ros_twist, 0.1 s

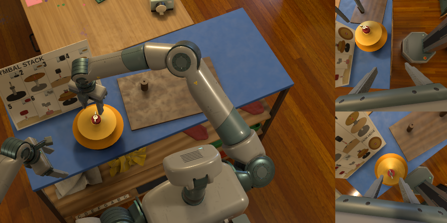R 563 161 240, 0 0 -100, -74 -67 0, 57. L 423 355 202, 6 -34 -94, -99 -17 0, 100. Base. Camera -245 254 1719, 41 -21 -89, -41 -91 2

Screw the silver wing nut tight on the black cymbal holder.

right_twist: {linear: {x: 0.005, y: 0.001, z: 0.009}, angular: {x: 0.00, y: 0.00, z: 0.00}}
right_gripper: {position: 0.057}
left_twist: {linear: {x: 0.000, y: 0.000, z: 0.000}, angular: {x: 0.00, y: 0.00, z: 0.00}}
left_gripper: {position: 0.100}
cmd_vel: {linear: {x: 0.000, y: 0.000}, angular: {z: 0.00}}
